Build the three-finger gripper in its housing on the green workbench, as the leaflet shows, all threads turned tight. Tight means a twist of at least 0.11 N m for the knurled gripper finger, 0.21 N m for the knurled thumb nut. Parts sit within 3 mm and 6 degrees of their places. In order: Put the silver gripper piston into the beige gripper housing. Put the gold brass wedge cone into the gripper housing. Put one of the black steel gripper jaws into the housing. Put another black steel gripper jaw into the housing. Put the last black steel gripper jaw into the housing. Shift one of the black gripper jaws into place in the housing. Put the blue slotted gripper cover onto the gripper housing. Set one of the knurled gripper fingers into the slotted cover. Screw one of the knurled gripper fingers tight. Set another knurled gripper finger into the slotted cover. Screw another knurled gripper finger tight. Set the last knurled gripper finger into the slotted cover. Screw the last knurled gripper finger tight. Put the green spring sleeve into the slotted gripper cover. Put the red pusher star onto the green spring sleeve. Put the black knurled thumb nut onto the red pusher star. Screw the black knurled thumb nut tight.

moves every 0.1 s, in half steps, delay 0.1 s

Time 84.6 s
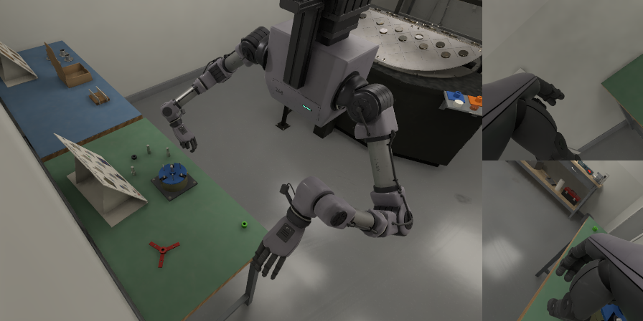C547 R450772533502600497579496438035t515522624i523572626m505571625r489540566l473537559e489676561 L536693350500600500573500568096t515512623i526395624m505394625r484394622l460398603e626682373

hold
R502500500500500500500
hold
hold
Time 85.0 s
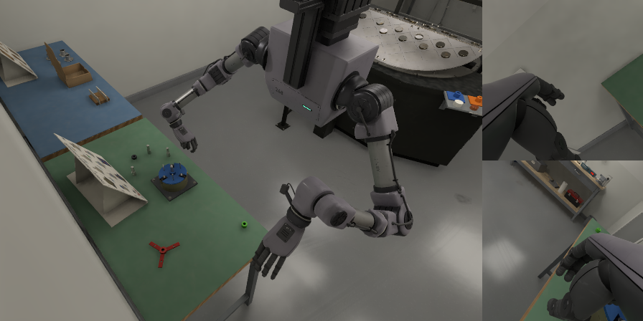C547 R450773533503600498580497440035t515522624i523572626m505571625r489540566l473537559e489677560 L536693350500600500573500568096t515512623i526395624m505394625r484394622l460398603e626682373

B502496500
B510487500
B520475500
B527465500
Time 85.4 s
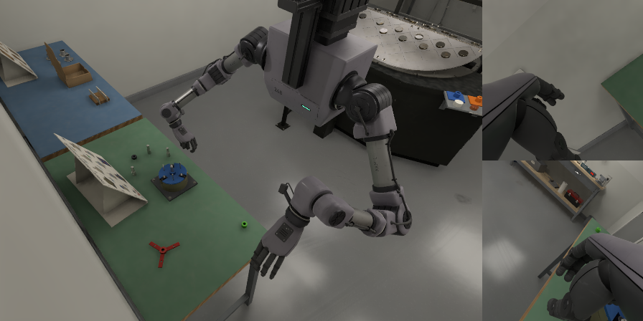C547 R449773534503600498580496440035t515522624i523572626m505571625r489540566l473537559e487677561 L534693350500600500573500568096t515512623i526395624m505394625r484394622l460398603e623682374

B532459500
B531460499
B526466499
B519476500
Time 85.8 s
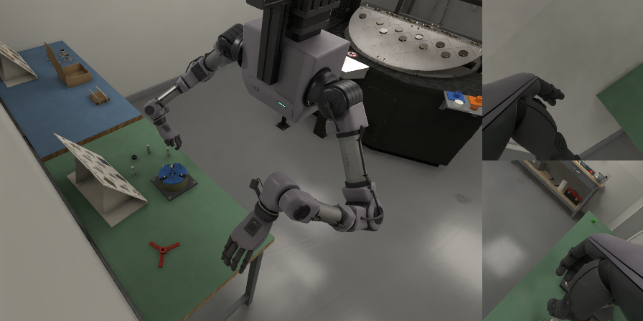C547 R427773537503600498580497440035t515522624i523572626m505571625r489540566l473537559e466677564 L512693353500600500573500568096t515512623i526395624m505394625r484394622l460398603e603682377

B509489500
hold
hold
hold
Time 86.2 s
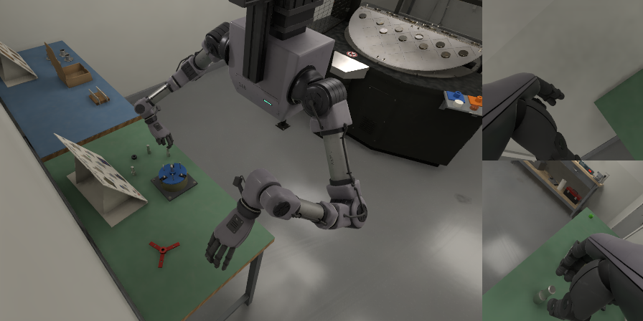C547 R419773539503600498579496439035t515522624i523572626m505571625r489540566l473537559e458677565 L504693355500600500573500568096t515512623i526395624m505394625r484394622l460398603e594682378

hold
hold
hold
R500520498t500503500i500496500m500498500
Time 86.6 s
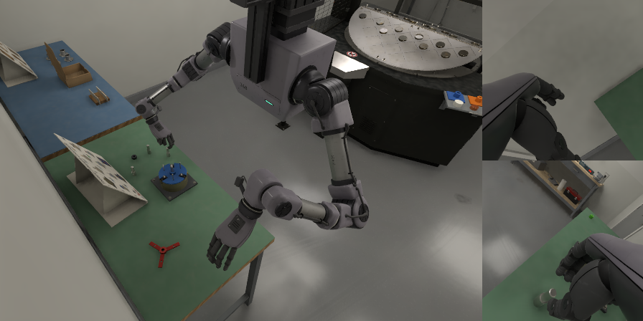C547 R420773539503600498579497439035t515522624i523572626m505571625r489540566l473537559e459677565 L505693355500600500573500568096t515512623i526395624m505394625r484394622l460398603e595682378

R500540498t500504500i500495500m500496500
R503542494t500504500
R500532498t500503500i500497500m500499500
R500518500t501511498i500494499m500496499r500500498l500500498
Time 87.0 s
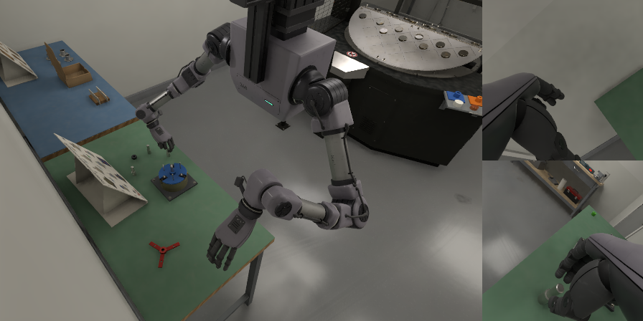C547 R420780538503600498579496439027t515526624i522567626m505568625r489540566l473537559e459682559 L505693355500600500573500568096t515512623i526395624m505394625r484394622l460398603e595682378

Rt500501500i500500499m500499500r500501500l500501500
Ri500502500r500500501l500500501
Rm500501501r500500501l500500501
Rt500500501i500500501m500499501
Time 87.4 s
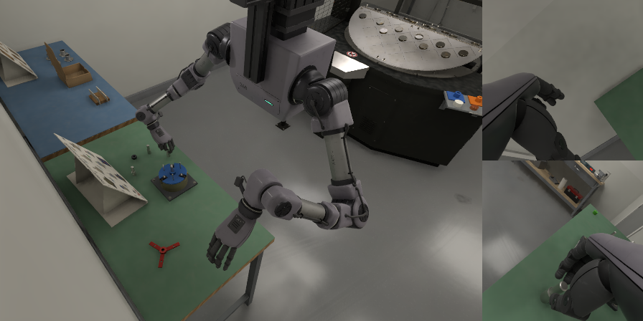C547 R420782538503600498580497439023t515528624i522566625m505566625r489540566l473538560e458684557 L504693355500600500573500568096t515512623i526395624m505394625r484394622l460398603e595682378

Rt500504500i500496500m500496500
Rt500505500i499494500m500495500
Rt500505500i499494500m500495500
Rt500504500i499495500m500495500
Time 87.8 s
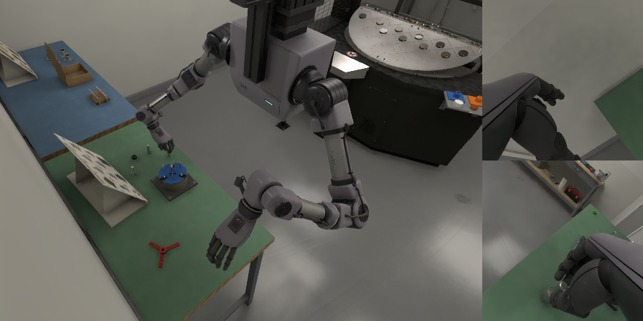C547 R420782538503600498579497439016t515532624i522562626m505562625r489540566l473538560e458684557 L504693355500600500573500568096t515512623i526395624m505394625r484394622l460398603e595682378

Rt500504500i499494500m500495500
Rt500504500i499494500m500495500
Rt500499500m500495500
Rt500504499i500497499m500499499
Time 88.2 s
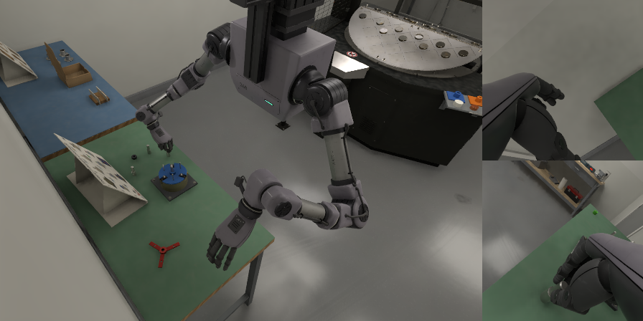C547 R420781538503600498580497439008t515534625i521557626m505557626r489540566l473538560e458684557 L504693355500600500573500568096t515512623i526395624m505394625r484394622l460398603e595682378

Rt501511497i500496498m500497498r500500498l500500498
Rt502517494i500494497m500496497r500500497
Rm500494497r500500497l500500497
R500496500t502515495i499491497m500493497r500500497
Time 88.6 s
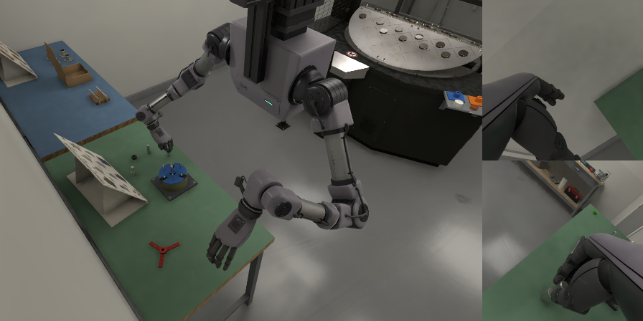C547 R420782538503600498579497439006t515536624i521556626m505557625r489540564l473538558e458684557 L504693355500600500573500568096t515512623i526395624m505394625r484394622l460398603e595682378

R498478500m500492497r500500497l500500498
R500458496500498500500t501514496r500500497l500500498
R506446483500490500500r500500497l500500498
R514442461500482500500
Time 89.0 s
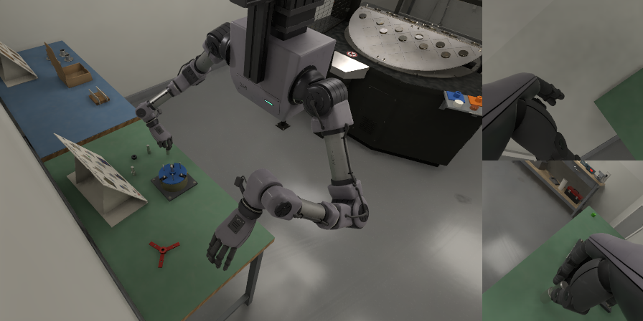C547 R420775537503600498580497441005t515535624i521556626m505556625r489540560l473538555e459681561 L504693355500600500573500568096t515512623i526395624m505394625r484394622l460398603e595682378

R523448438498474500500r500501497l500501498
R529454425498468498500
R529458419500466498500
R527460419500466500500t502515495r500501499l500501498
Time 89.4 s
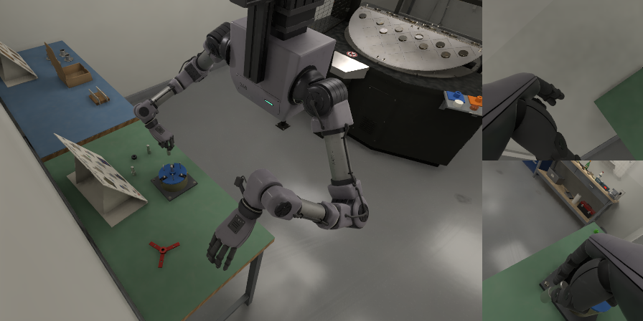C547 R425764524503600499591497459005t515536625i521556626m505557626r488541557l473539553e461678566 L505693355500600500573500568096t515512623i526395624m505394625r484394622l460398603e595682378

R527462421500464500500
R527464425500466500500
R521482442500476498500
R514502461500484498500
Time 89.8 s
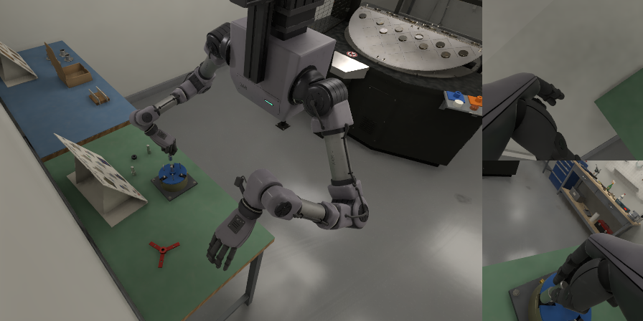C547 R431756507502600499598497483005t515536625i521556626m505557626r488542556l472539551e466688556 L505693355500600500573500568096t515512623i526395624m505394625r484394622l460398603e594682378

R506508481
R503504494
hold
hold
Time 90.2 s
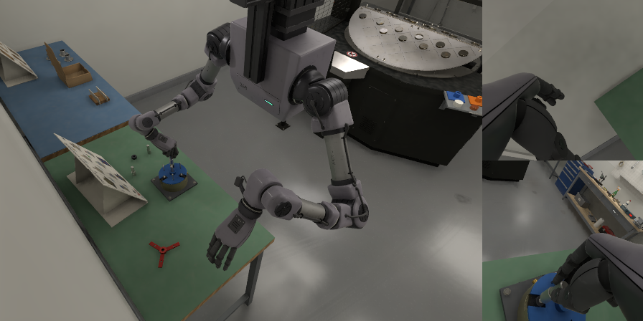C547 R432758504503600500599497487005t515536625i521556626m505557626r488542556l472539551e468692549 L504693355500600500573500568096t515512623i526395624m505394625r484394622l460398603e595682378

hold
hold
R498506500
R498512498500500502500
R500514496
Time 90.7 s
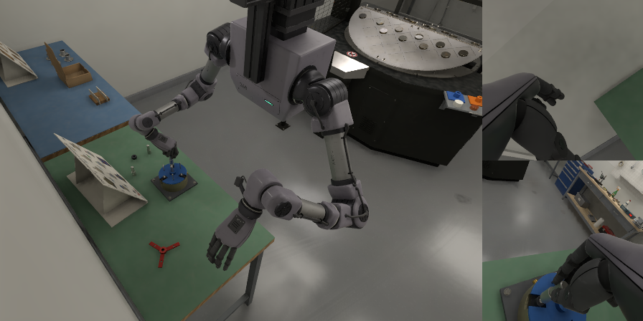C547 R432758504503600500599496487005t515536625i521556626m505557626r488542556l472539551e468693549 L504693355500600500573500568096t515512623i526395624m505394625r484394622l460398603e595682378

R500514500500502500500
R500508500502518500500
R500502500502542500500
R502504500500576500500
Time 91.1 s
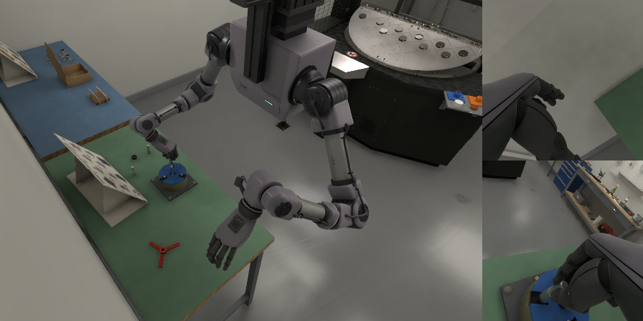C547 R432761503503600500598497482005t515536625i521556626m505556625r488542556l472539551e469693548 L504693355500600500573500568096t515512623i526395624m505394625r484394622l460398603e595682378

R502504500500604500500
R502502500500616500500
R500502500498620500500
R500504500498616502500
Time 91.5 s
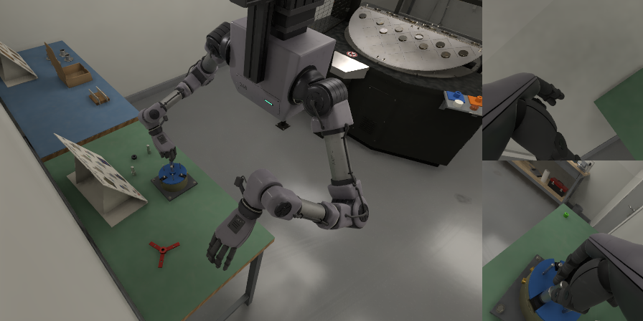C547 R432761503502600500564498423005t515536625i521556626m505556625r488542556l472539551e469680567 L504693355500600500573500568096t515512623i526395624m505394625r484394622l460398603e595682378

R500504500500614502500
R502504500498606500500
R502504500498600502500
R500502500500598502500
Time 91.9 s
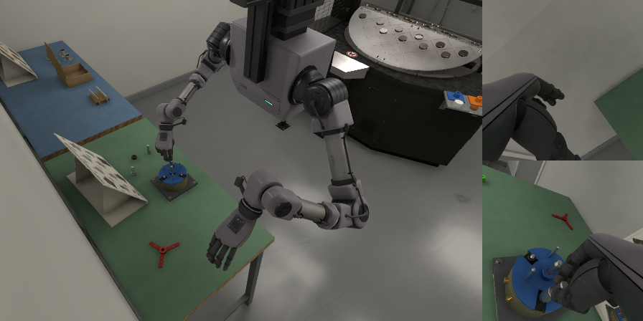C547 R432761503502600498486499401005t515536624i521556626m505556625r488542556l472539551e481673579 L504693355500600500573500568096t515512623i526395624m505394625r484394622l460398603e595682378

R500504500502596502500
R500504500502596502500
R500504500502606502500
R500504500502614502500
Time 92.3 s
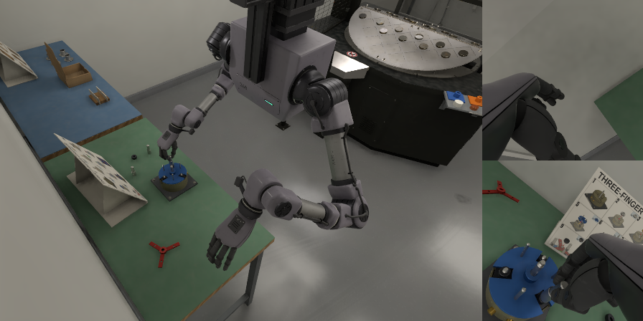C547 R432761503500600498424499435005t515536624i521556626m505556625r488542556l472539551e506683569 L504693355500600500573500568096t515512623i526395624m505394625r484394622l460398603e595682378

R498504500502620500500
R498504502502622500500
R498504502504622500500
R500504502504620500500
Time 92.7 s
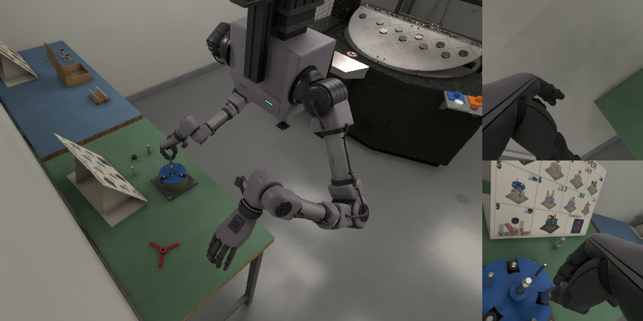C547 R431761503500600498401500516005t515535625i521555626m505556625r488542556l472539551e521694546 L505693355500600500573500568096t515512623i526395624m505394625r484394622l460398603e595682378

R500504502504618500500t501515495i500494498m500494497r500501499l500501500
R500504502504620498500
R500504502502622498500
R500502502502616498500
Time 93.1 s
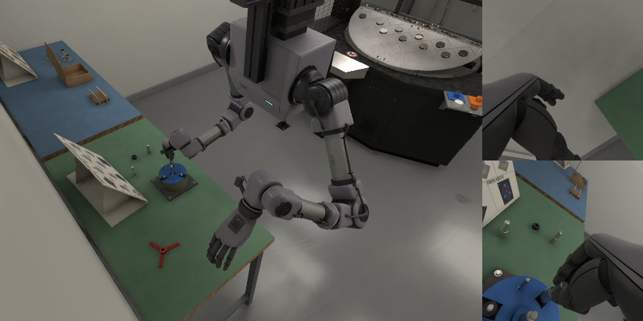C547 R431761503499600500450500587005t514535624i521555625m505556625r488543555l472540551e513702525 L505693355500600500573500568096t515512623i526395624m505394625r484394622l460398603e595682378

R502502502504574496500
R500502502504530496500
Rt504516495
hold
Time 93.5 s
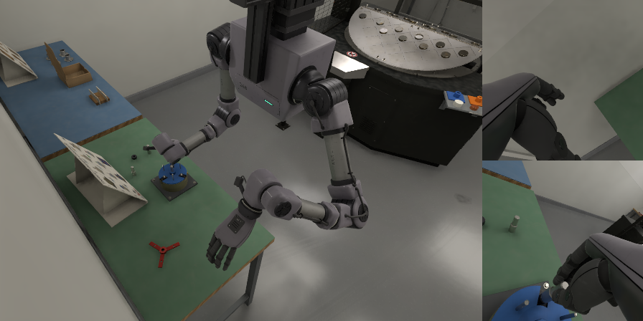C547 R431761503500600502504498600005t513535624i521555625m505557625r488543555l472540551e500704518 L504693355500600500573500568096t515512623i526395624m505394625r484394622l460398603e595682378

Rt503512496i500495498m500494497
Rt501505499i500498499m500498499
R502504500500498500500t499500500i500501500m500501500
R502502500500492500500t499499500
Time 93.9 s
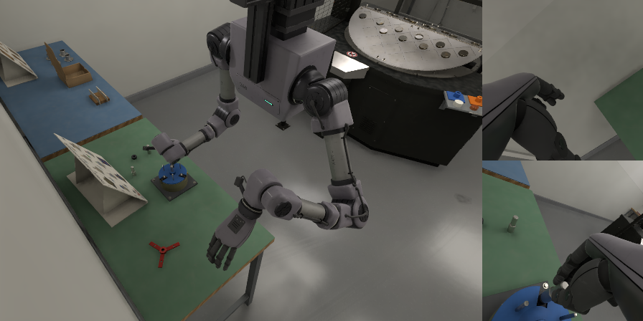C547 R431761503500600502504498600006t514535625i521555625m505557625r488543555l472540551e499704518 L504693355500600500573500568096t515512623i526395624m505394625r484394622l460398603e595682378

R502502500500482500500i500501500m500501500
R500502500498446500500t500500499i500501500m500501500
R500502500498408500500t500498500i500503500m500503500
R502500502500388502500t501495500i501507500m500506500r500499503l500499502
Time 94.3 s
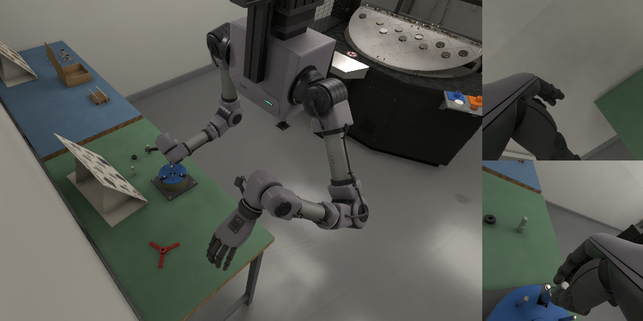C547 R431761503500600501484499599010t513533625i521557626m505559625r488543555l472540551e504704520 L504693355500600500573500568096t515512623i526395624m505394625r484394622l460398603e595682378

R502500500500382502500t501495500m500504500r500499505l501498505
R500498500500382502500t501498500r500499505l501498506
R500498500498382504500t501501500r500499505l500499505
R502498500498382504500r500499505l500499503
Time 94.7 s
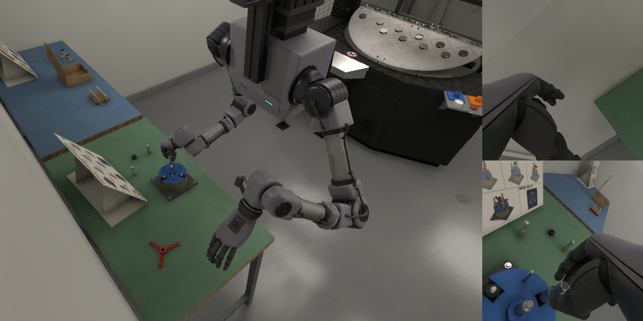C547 R431761503500600502416499553020t514528625i522563625m505563625r488542560l473538556e519698534 L505693355500600500573500568096t515512623i526395624m505394625r484394622l460398603e595682378

R502498500498382502500r500499504l500500502
R500498498496384500500r500499503
R500498498496382500500l500500501
R502498500496392502500
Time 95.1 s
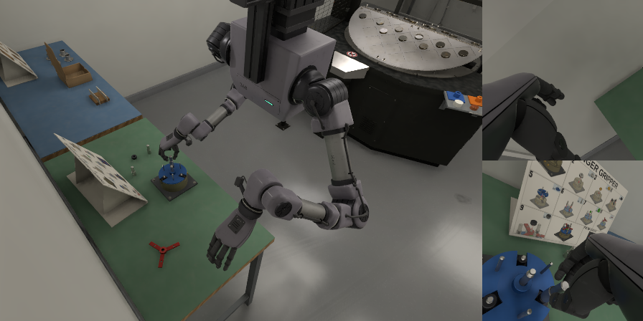C547 R431762503499600500405499469019t515530625i522564626m505563625r489540565l473538559e516689558 L505693355500600500573500568096t515512623i526395624m505394625r484394622l460398603e595682378

R502498500496398502500
R500498502498400500500
R500496500498406498500
R500496498498406498500
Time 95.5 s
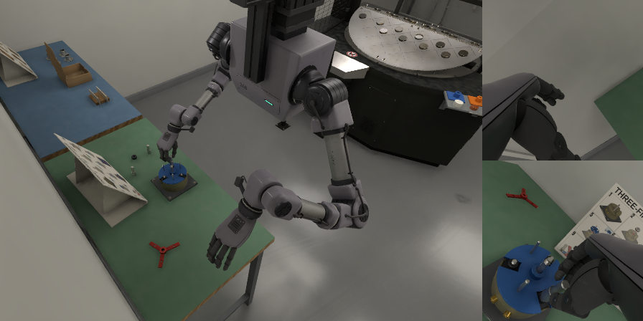C547 R432762503499600499454498411019t515530625i522564626m505563625r489540566l473538559e495678575 L504693355500600500573500568096t515512623i526395624m505394625r484394622l460398603e595682378

R500498500498398498500
R500496502498390498500
R500494500498388498500
R500494500498382496500
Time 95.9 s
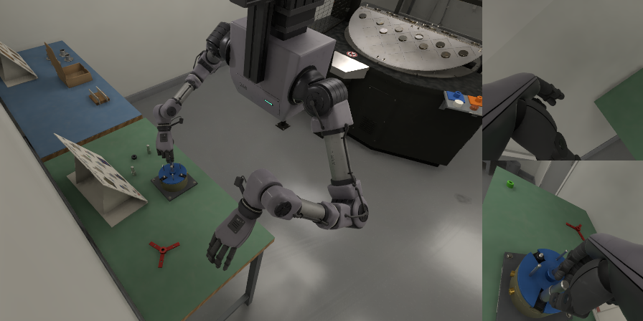C547 R432762503500600498526498404019t515530625i522564626m505563625r489540566l473538559e474674576 L504693355500600500573500568096t515512623i526395624m505394625r484394622l460398603e594682378

R500496500498382496500
R498496500500388498500
R500498500502426498500
R500498498502472498500
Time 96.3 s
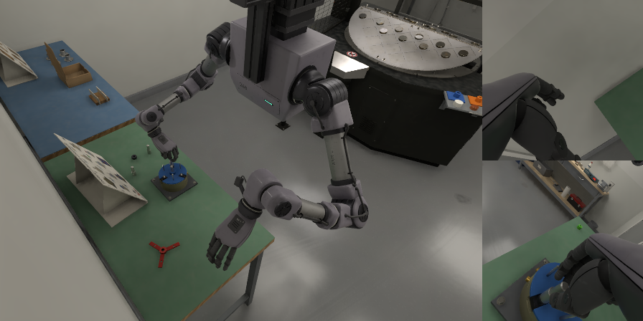C547 R432761504502600497590497457019t515530625i522564626m505563625r489540566l473538559e468688557 L504693355500600500573500568096t515512623i526395624m505394625r484394622l460398603e594682378

R500498502502494498500
hold
Rt500502500i500498500m500498500
Rt500506500i499494500m500495500
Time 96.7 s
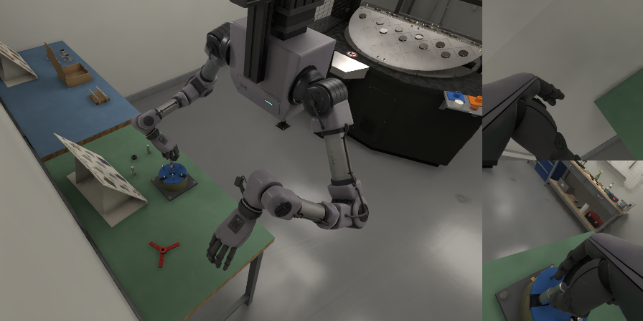C547 R432761504503600498595496469019t515530625i522564626m505563625r489540566l473538559e468690553 L504693355500600500573500568096t515512623i526395624m505394625r484394622l460398603e595682378

Rm500495500
Rt500501500i499494500m500495500
R500500500i499494500m500495500
Ri499493500m500495500
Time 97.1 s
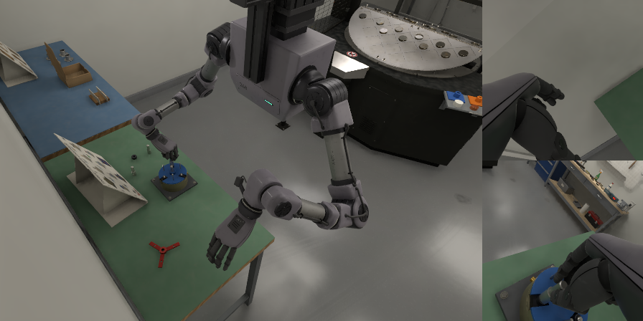C547 R432761504503600499595496469010t515533625i521558626m505558625r489540566l473538559e468690553 L504693355500600500573500568096t515512623i526395624m505394625r484394622l460398603e595682378

Ri500497499m500494499
Rt500507498i500497498m500499499
Rt501512497i500496498m500498498r500500498l500500498
Rt501514496i500495498m500497498r500500497
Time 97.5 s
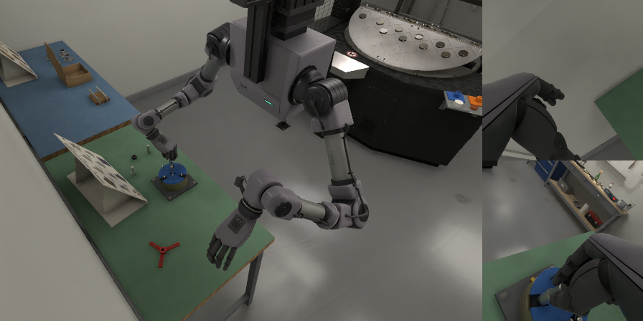C547 R432761504503600499595496469008t515531625i521554626m505554626r489540566l473538559e468690553 L505693355500600500573500568096t515512623i526395624m505394625r484394622l460398603e595682378

R500500500500506500500m500495498r500500497l500500497
R500502500500544500500i499494498r500500497
R500502500502590500500m500495497r500500497l500500498
R500500500500614500500t502512497i499493498m500494497r500500497l500500498
